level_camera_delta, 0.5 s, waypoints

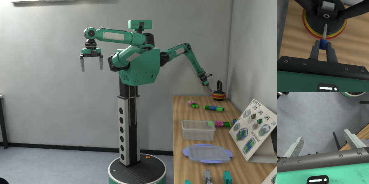R -284 177 1396, 0 100 0, 80 0 61, 110. L 794 577 2496, 51 86 -6, -12 0 -99, 19. Base. Camera 692, 0 23 97, 100 2 0

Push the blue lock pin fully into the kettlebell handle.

R499500500500500500500 L509504502501501502489 B500500500
